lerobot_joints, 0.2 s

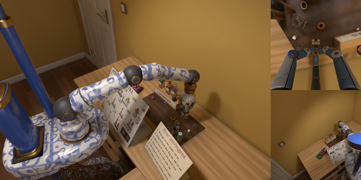R joints -4 68 -10 44 9 68 -64, 702 6 109, 1 0 -100, 49 87 0, 15, tips 0 -15 147, 13 7 146, -15 8 146. Torso joints 572. Base. Camera 217 -645 978, 19 71 -68, 96 -29 -4
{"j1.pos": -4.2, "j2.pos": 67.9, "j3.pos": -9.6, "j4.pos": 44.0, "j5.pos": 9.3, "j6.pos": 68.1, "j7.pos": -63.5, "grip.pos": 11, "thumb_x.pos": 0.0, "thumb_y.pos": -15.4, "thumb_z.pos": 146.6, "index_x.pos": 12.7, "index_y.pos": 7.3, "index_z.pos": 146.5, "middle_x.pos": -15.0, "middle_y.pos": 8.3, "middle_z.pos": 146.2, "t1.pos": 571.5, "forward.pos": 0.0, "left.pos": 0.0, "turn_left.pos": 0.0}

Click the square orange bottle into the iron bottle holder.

{"j1.pos": -7.4, "j2.pos": 60.8, "j3.pos": -10.7, "j4.pos": 50.4, "j5.pos": 9.7, "j6.pos": 69.0, "j7.pos": -64.4, "grip.pos": 0, "thumb_x.pos": 0.0, "thumb_y.pos": -4.1, "thumb_z.pos": 141.2, "index_x.pos": -1.3, "index_y.pos": -1.1, "index_z.pos": 138.5, "middle_x.pos": -1.0, "middle_y.pos": 0.3, "middle_z.pos": 138.2, "t1.pos": 570.6, "forward.pos": 0.0, "left.pos": 0.0, "turn_left.pos": 0.0}
